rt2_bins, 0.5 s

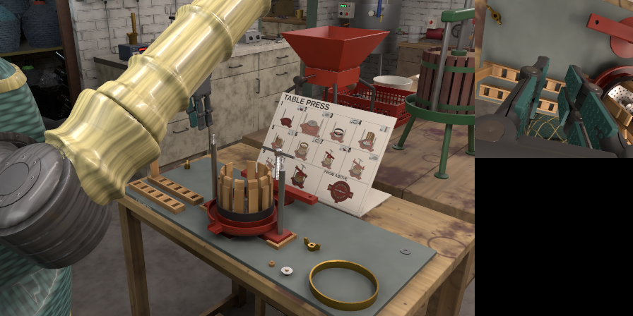R 784 85 242, 14 -3 -99, -21 -98 0, 23. Base. Camera -211 -692 652, 77 50 -39, 55 -84 0

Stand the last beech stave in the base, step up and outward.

0 111 219 103 125 113 128 202 128 128 128
